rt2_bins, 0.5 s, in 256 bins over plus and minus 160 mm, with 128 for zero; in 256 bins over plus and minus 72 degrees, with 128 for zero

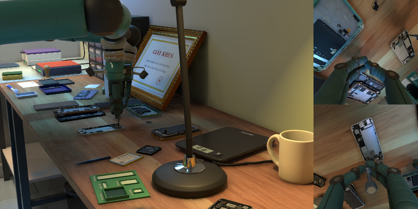R 507 -99 66, 0 0 -100, 34 94 0, 4, tips 0 -10 145, 12 10 146, -12 12 146. L 563 42 38, -28 -12 -95, -70 -65 29, 0, tips 0 6 145, 12 -4 146, -12 -3 146. Base. Camera 71 -1256 391, 43 87 -25, 89 -45 -2

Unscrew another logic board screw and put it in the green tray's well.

0 128 128 125 128 128 128 255 128 133 125 128 124 126 128 124 126 128 128 128 128 128 128 255 128 128 128 128 128 128 128 128 128 128 128 128
